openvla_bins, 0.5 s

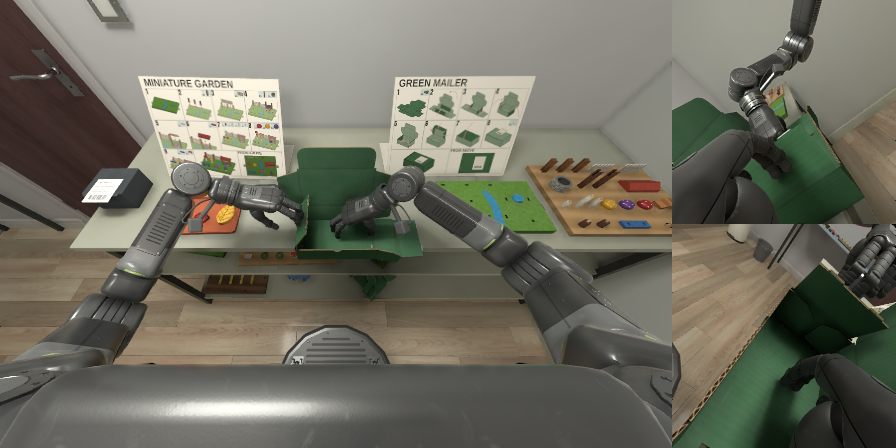R 52 27 659, -1 54 84, -100 0 -1, 82, tips 15 -1 124, 23 94 126, 6 98 125, -10 41 65, -21 39 58. L -129 -3 582, 38 50 78, -92 21 32, 53, tips 15 -11 125, 24 -80 125, 6 -80 125, -10 -40 67, -21 -39 60. Base. Head 0 55. Camera 1382, 0 -55 -84

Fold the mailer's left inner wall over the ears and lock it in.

128 128 128 128 128 128 217 128 128 128 128 128 128 128 128 128 128 128 128 128 128 128 150 137 142 127 126 129 104 128 123 127 128 131 128 128 132 127 128 128 126 128 128 126 128 128 128 128 128
